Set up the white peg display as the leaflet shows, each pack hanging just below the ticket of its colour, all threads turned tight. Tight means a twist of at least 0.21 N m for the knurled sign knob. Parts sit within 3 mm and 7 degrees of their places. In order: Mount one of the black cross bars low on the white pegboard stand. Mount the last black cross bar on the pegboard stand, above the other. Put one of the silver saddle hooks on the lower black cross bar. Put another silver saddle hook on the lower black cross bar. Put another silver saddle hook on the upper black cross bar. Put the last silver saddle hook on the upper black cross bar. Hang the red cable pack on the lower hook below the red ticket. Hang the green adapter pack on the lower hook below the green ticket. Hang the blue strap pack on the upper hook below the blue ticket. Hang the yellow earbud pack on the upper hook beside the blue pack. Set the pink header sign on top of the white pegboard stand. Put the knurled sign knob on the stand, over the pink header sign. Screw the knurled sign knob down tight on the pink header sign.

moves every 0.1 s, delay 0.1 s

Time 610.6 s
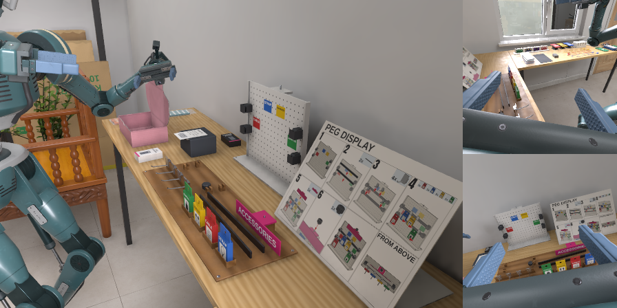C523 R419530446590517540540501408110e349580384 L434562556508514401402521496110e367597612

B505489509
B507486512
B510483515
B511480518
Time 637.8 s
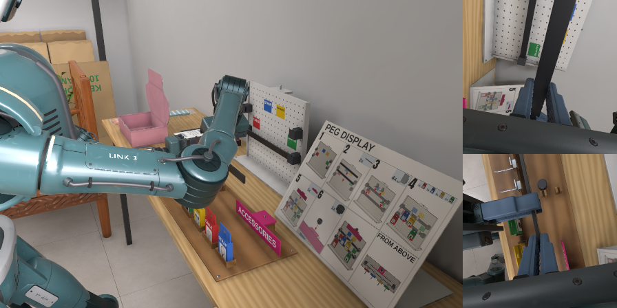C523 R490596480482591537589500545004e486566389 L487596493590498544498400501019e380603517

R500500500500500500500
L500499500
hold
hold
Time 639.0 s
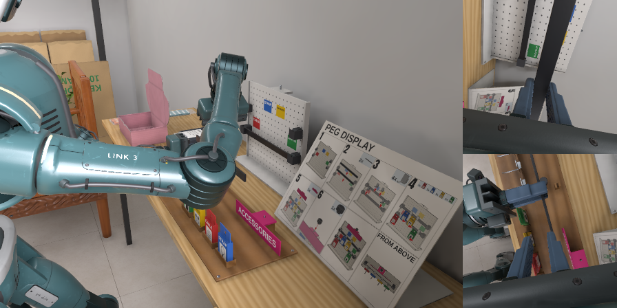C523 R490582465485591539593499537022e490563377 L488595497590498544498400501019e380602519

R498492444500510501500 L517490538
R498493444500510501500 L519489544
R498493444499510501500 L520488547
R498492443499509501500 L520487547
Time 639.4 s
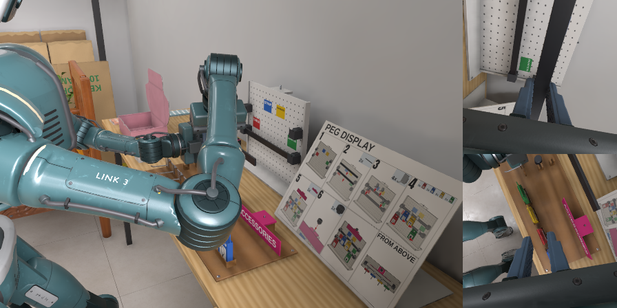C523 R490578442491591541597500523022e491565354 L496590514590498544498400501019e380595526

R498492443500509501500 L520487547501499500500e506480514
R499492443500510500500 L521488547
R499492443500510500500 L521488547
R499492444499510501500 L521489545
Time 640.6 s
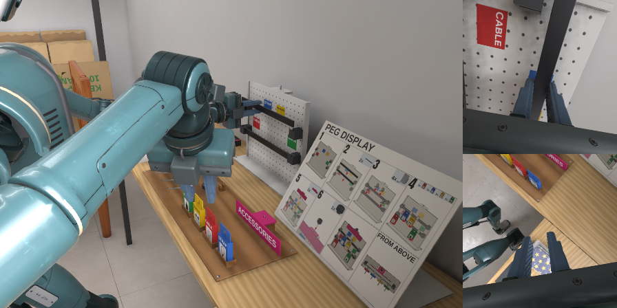C523 R488567370509591541598500480022e443536289 L524581555589499545498400500019e399583529

R499493456500508500500
R499495469500505500500
R500498482500503501500
hold
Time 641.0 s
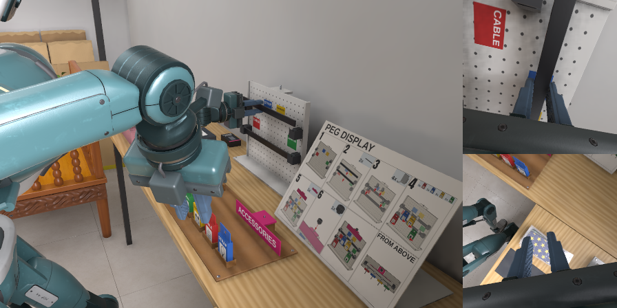C523 R488566359511591541596500473022e427526287 L524581555589499545498400500019e399583529

R500500498
L500500500
hold
L500502500
L500506499499501499500
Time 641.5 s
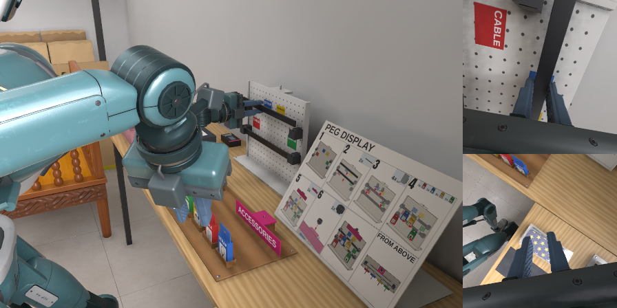C523 R488566358511591541596501473022e426526287 L524581555589499545498400500019e399583529

L501509499
L501511499
L500511500
L500512500
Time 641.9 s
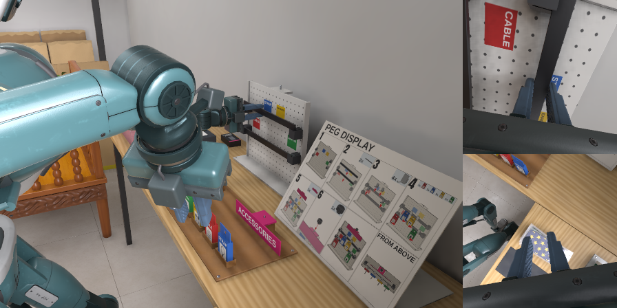C523 R488566358511591541596501473022e426526287 L524585555589498545498400501019e399586527

L500511500
L500507499
L500505500
hold
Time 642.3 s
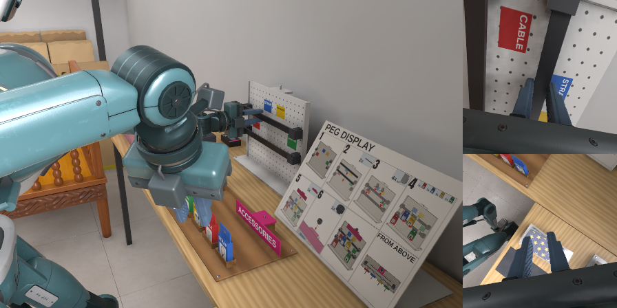C523 R488566358511591541596501473022e426526287 L524589555589498545498400501019e400588525

hold
hold
L500501500499500500513
hold
hold
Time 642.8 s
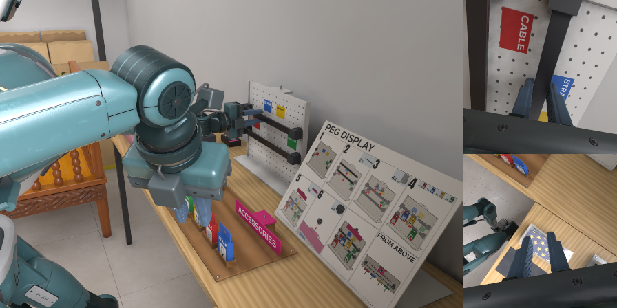C523 R488566358511591541596501473022e426526287 L524589555589499545498400501032e400588525

hold
L497500499
L492500496
L482500493501500501500e482498509
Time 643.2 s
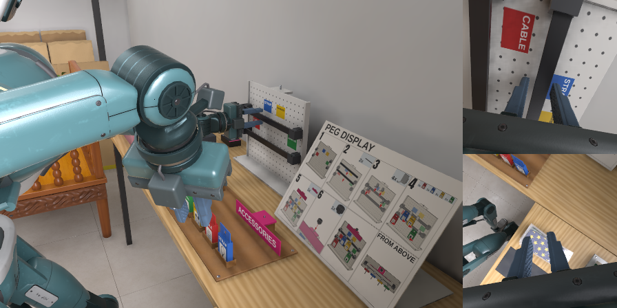C523 R488566358511591541596501473022e426526287 L523589554589499545498400501032e398589526

L470501487502501502500e469495515
L459504485505503506500
L452508487511506511500
L450510491515508516500
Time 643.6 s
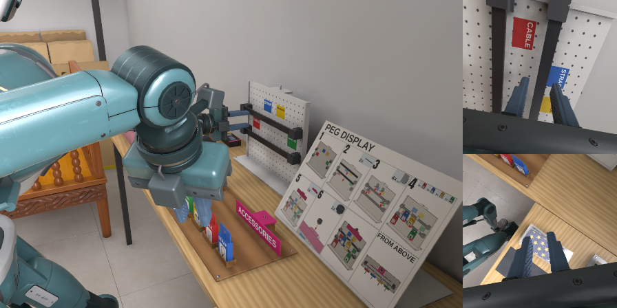C523 R488566358511591541596501473022e426526287 L507591548591503541506400493032e382584533

L452513494518510520500
L455514496519511521500
L455514498519511522500
L454515498519511522500
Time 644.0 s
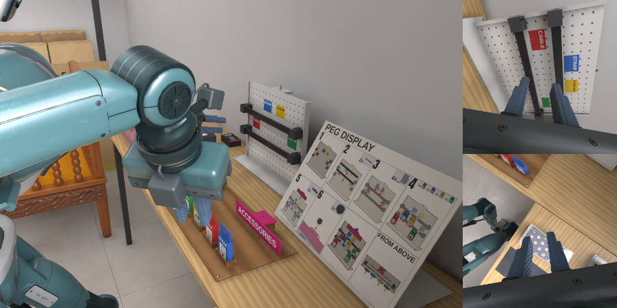C523 R488566358511591541596501473022e426526287 L487597546593521531532412466032e365567541

L454515498520511522500
L454514498520512521500
L454514499519511521500
L453514499519511522500
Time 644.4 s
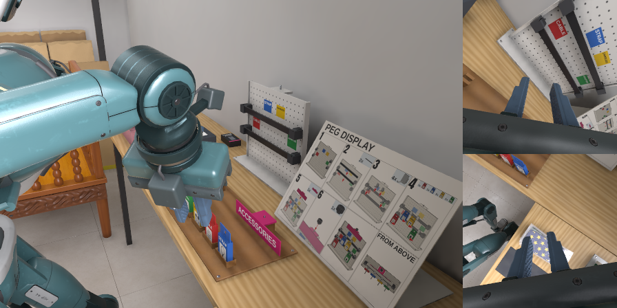C523 R488566358511591541596501473022e426526287 L468603545587541526548438438032e352552542

L453515499519511522500
L453514500519511522500
L452515500519511522500
L455517500518510520503
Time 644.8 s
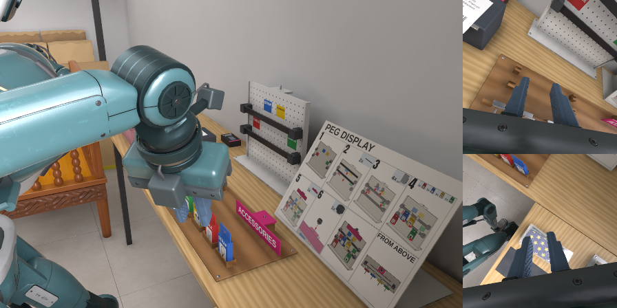C523 R488566358511591541596501473022e426526287 L448609545575560528551474418032e342540539

L461522500516509517500
L471525500512507513504
L485522500506504507500
L495515500502501503500
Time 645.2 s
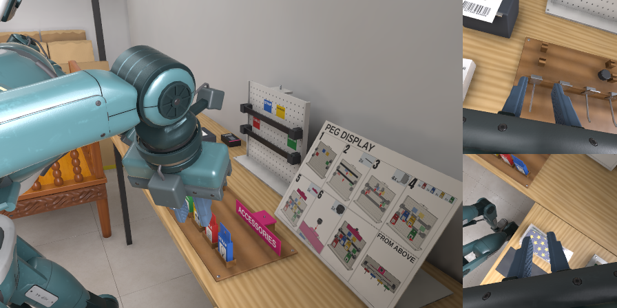C523 R488566358511591541596501473022e426526287 L436619544566568532545498411036e340537538

L500507500
hold
hold
L504504502499499500500
L509509504
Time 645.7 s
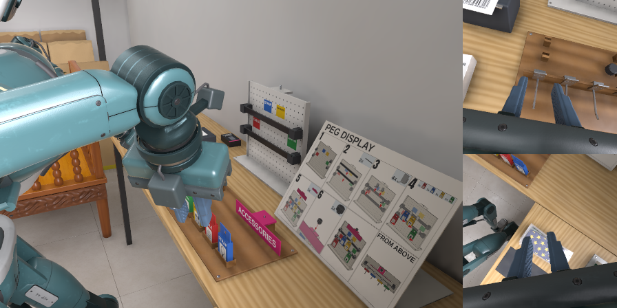C523 R488566358511591541596501473022e426526287 L436620544565569532545499411036e341539538

L514514506499499500500
L515515507
L513514506500499500500
L509510504
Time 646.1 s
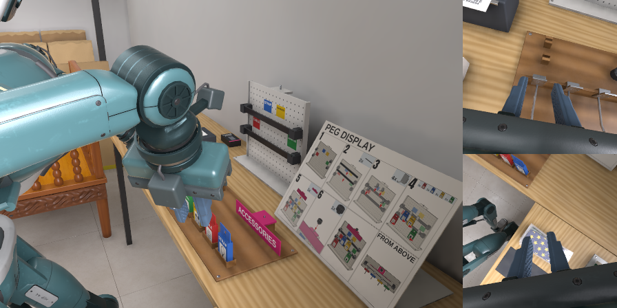C523 R488566358511591541596501473022e426526287 L442626547565569532546498411036e346546540

L505505502
hold
hold
L500500500500500500464
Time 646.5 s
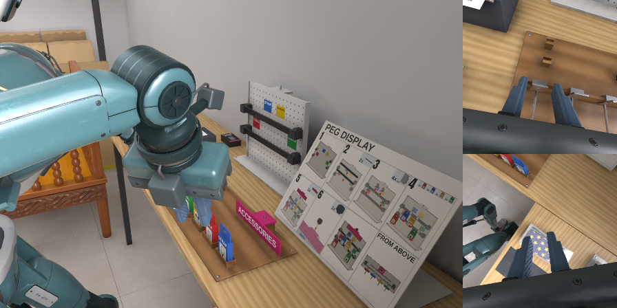C523 R488566358511591541596501473022e426526287 L443628548565569533547498412036e347548540

hold
hold
hold
hold
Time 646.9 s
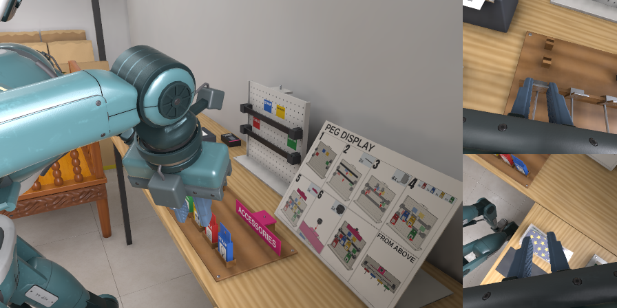C523 R488566358511591541596501473022e426526287 L443628548565569533547498412022e347548540

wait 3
L500495500
L500488500
L501479501500500501500
L503473501
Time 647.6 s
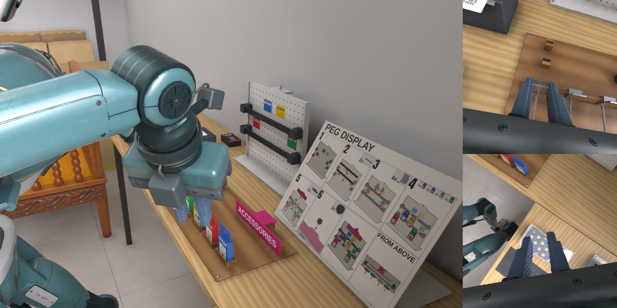C523 R488566358511591541596501473022e426526287 L443625548565569533547498412021e345545540

L512468503
L523467505
L536474506500501500500
L545482507500501501500
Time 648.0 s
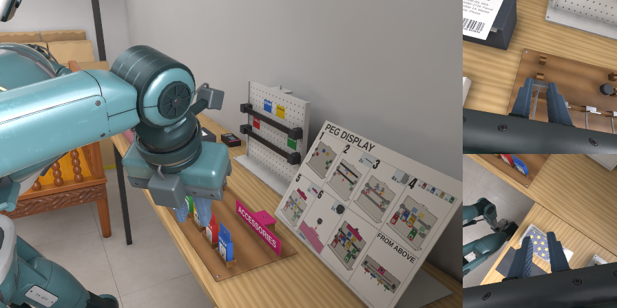C523 R488566358511591541596501473022e426526287 L450612550564569533547498412021e347546541

L549486508
L550486509e541528505
L550486509500501500500e544523503
L550486509e545519501
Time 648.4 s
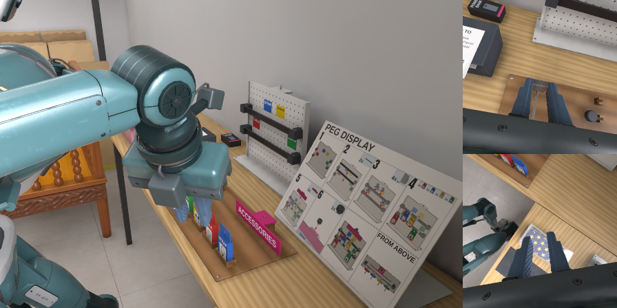C523 R488566358511591541596501473022e426526287 L470605553564570532546498411021e363558543

L549487508
L548487509500500501500
L547489510
L544491511
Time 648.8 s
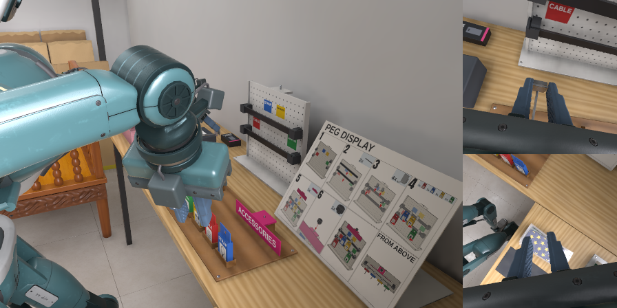C523 R488566358511591541596501473022e426526287 L491600557563571531545498411021e383564542

L540495513
L535498514
L526500511
L516500508
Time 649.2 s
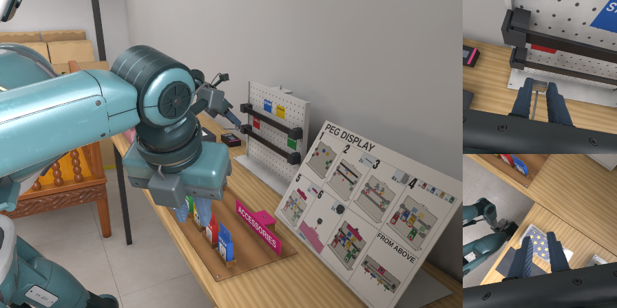C523 R488566358511591541596501473022e426526287 L507598562563571531545498411021e399565537

L507500505
hold
hold
L500500500
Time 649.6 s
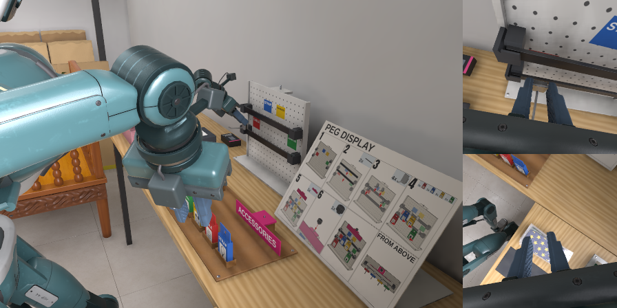C523 R488566358511591541596501473022e426526287 L510598564563571531546498411021e401565537

L501501501
L506500504
L510500507500499500500
L510504506500499499500
L508509504500499499500
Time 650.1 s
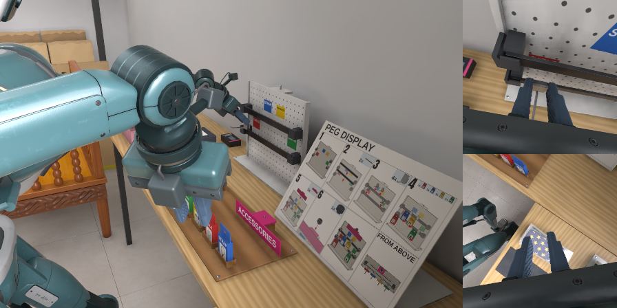C523 R488566358511591541596501473022e426526287 L512598566563571532546498411021e404565535

L504513503
L501513500
L499513500
L500511500
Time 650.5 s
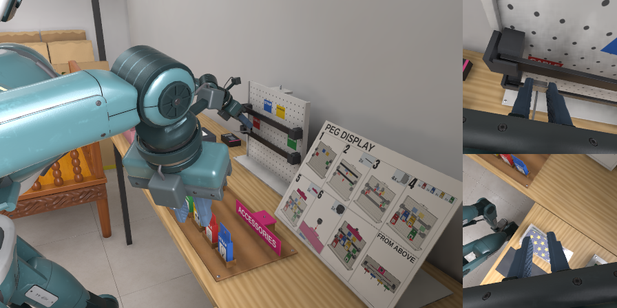C523 R488566358511591541596501473022e426526287 L514603567563571532547498412021e405567534

L500507500
hold
hold
hold
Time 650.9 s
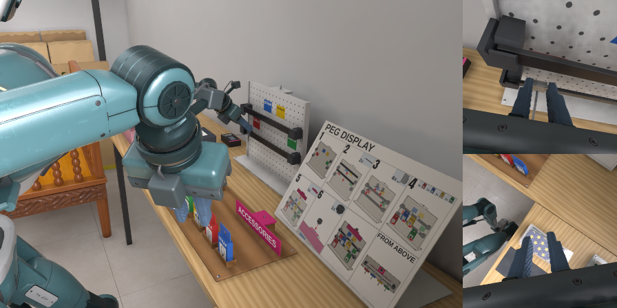C523 R488566358511591541596501473022e426526287 L514605567564570532547498412021e405567534

L500501500499500501510
L500501500499500501509
hold
hold
L499498499
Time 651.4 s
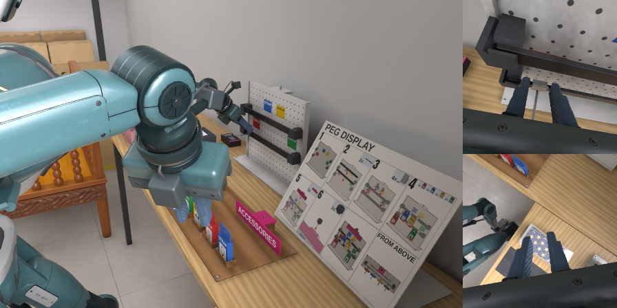C523 R488566358511591541596501473022e426526287 L514605567563571532547498412030e406567534

L496495498
L490491496
L479487490
L468486483
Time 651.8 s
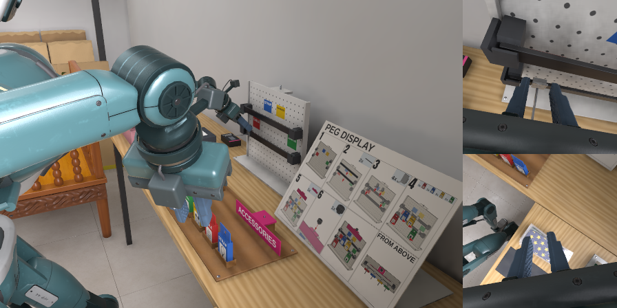C523 R488566358511591541596501473022e426526287 L511603565563571532547498412030e400567536

L460489477499499501500
L458495471
L460502464
L463508460500501500500
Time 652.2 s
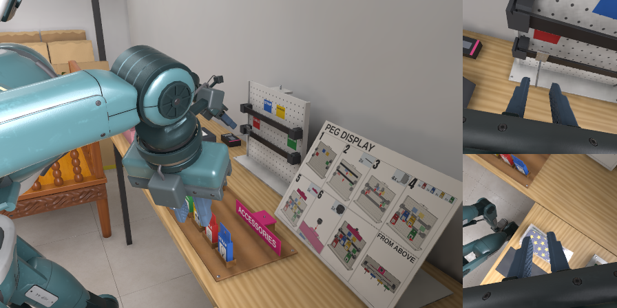C523 R488566358511591541596501473022e426526287 L495599555562571532548498412030e384565541

L466511458
L467512457500501499500
L468512456
L467512457501500499500
